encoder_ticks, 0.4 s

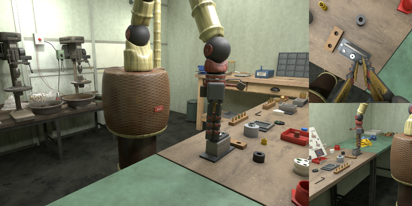R joints 10 27 37 87 0 28 132, 588 -97 907, 1 0 -100, 62 -79 1, 14. Torso joints 341. Base. Camera 963 -682 1174, -74 63 -23, 65 76 -1
2161,2360,2471,3033,2048,2367,3548,14,341,0,0,2048

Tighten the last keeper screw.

2162,2370,2466,3020,2045,2378,2941,14,341,0,0,2048
